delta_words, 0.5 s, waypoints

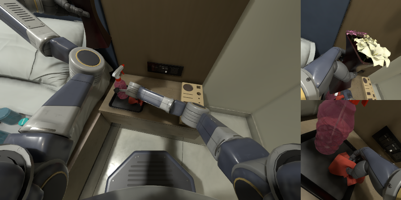R -91 619 463, 0 100 -1, 4 1 100, 20, tips 15 33 124, 21 69 125, 4 67 125, -12 63 122, -27 65 109. L -236 143 515, 91 42 3, 3 1 -100, 45, tips 15 -19 124, 20 -79 126, 4 -79 125, -12 -79 121, -27 -79 109. Base. Head 0 54. Camera 652, 0 82 58, 100 0 0

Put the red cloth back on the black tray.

R right 13 up 99 near 7 tipaway 0 open 30t500482500i500510500m500512500r500516500l500516500 L right 42 down 38 near 3 tipaway 0 close 15t504455481i500527493m500513497r501506499l501503500 B500500500
